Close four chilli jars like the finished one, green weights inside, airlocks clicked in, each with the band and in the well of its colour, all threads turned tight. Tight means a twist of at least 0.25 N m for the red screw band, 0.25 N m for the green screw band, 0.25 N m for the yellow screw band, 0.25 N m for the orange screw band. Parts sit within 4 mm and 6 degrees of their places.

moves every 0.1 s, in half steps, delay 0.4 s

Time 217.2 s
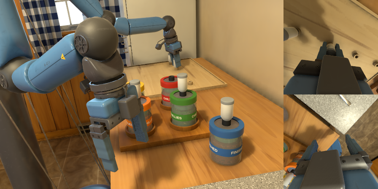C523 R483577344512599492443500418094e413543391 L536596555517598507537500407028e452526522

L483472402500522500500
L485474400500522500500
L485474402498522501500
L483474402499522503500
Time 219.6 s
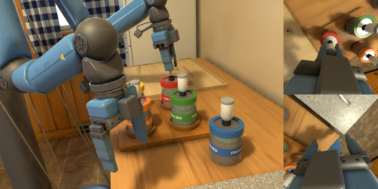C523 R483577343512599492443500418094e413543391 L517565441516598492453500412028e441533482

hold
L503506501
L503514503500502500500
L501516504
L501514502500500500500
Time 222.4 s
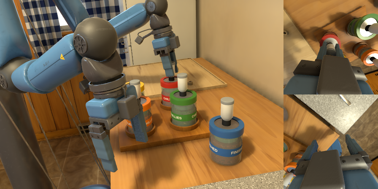C523 R483577343512599492443500418094e413543391 L518570442516598491453500412028e440533483

L500496500
L500476500
L501454502
L502436512500498500500
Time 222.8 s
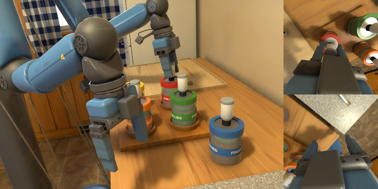C523 R483577343512599492443500418094e413543391 L517570442515598492453500412045e440533483

L501432529500494500500
L505452561499486498500
L508478590499480498500
L509502600499478498500
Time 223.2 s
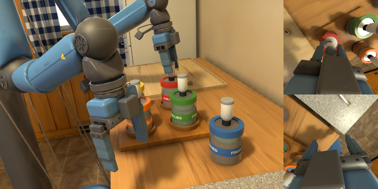C523 R483577343512599492443500418094e413543391 L518561443515598492453500412045e442532482

L510516602499478498500
L510520602502478499500
L509522600502478499500
L508520598499480498500
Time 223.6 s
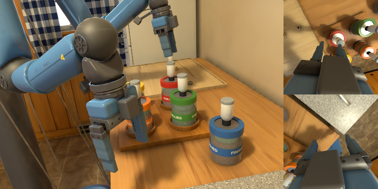C523 R483577343512599492443500418094e413543391 L519555460518598493466500406045e442534489

L509520600499478498503
L510520602501478497500
L508522603501478497500
L507522601501478497500
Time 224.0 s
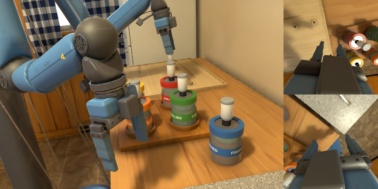C523 R483577344512599492443500418094e413543391 L521559480519598496480500402045e438536497

L509520600501478497500
L509520600501478497500
L509520600501478497500
L509520600502480499500
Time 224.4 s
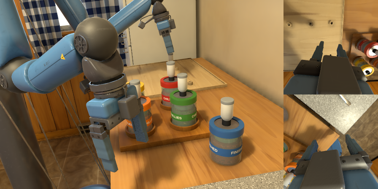C523 R483577344512599492443500418094e413543391 L523564503521598499497499400048e437537503

L509520600502480499500
L509520600501478497500
L510520602501478497503
L508520603501478497500
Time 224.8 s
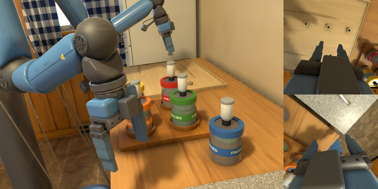C523 R483577343512599492443500418094e413543391 L525569525522597503513500401048e438536510

L509518600501478497500
L509520600501478497500
L507520601501478497500
L508520596502478499500
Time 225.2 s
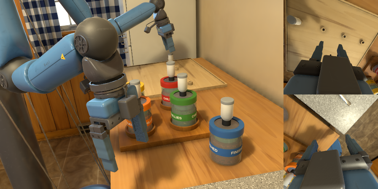C523 R483577344512599492443500418094e413543391 L528574551523597507531500405048e442533518

L507520588502480499500
L505520568501486497500
L503518541501492497500
L502510518502496499500
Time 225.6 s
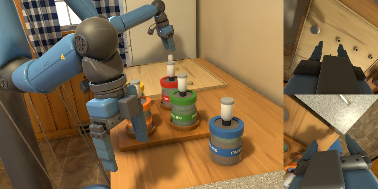C523 R483577344512599492443500418094e413543391 L529578571522597511545499411051e447528527

hold
hold
hold
L504518501
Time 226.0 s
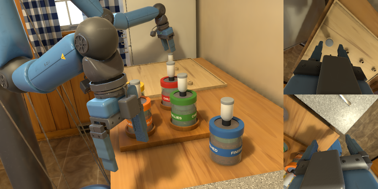C523 R483577344512599492443500418094e413543391 L530583584522597513554499416051e450524532

L508538504500498500500
L508548504
L507550502
L504544501
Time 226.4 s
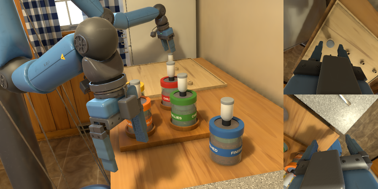C523 R483577343512599492443500418094e413543391 L530583584522597514554500416051e451524533

L501532502
L498518501
hold
hold
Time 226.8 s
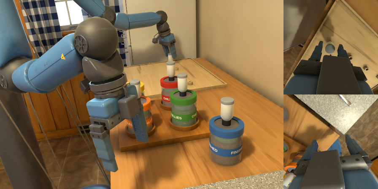C523 R483577344512599492443500418094e413543391 L532594585522597514554500416051e454521534

L500500500500500500467
L500500500
hold
hold
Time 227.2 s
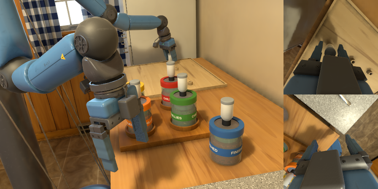C523 R483577344512599492443500418094e413543391 L532598585522597514554500416051e454521535

hold
hold
hold
hold
L499496498
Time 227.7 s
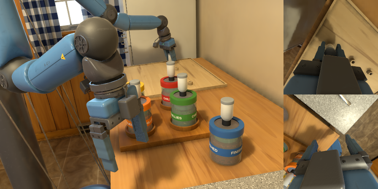C523 R483577344512599492443500418094e413543391 L532597585522597514554500416030e454521535

L498478494500502500500
L494460483500504500500
L484460450500512500500
L474466420500520500500
L469472403500524500500
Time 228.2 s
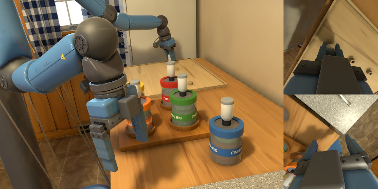C523 R483577344512599492443500418094e413543391 L532595585522597514554500416029e453522534

L468476399500524500500
L468482399500524500500
L468484399498524501500
L468482399498526501500
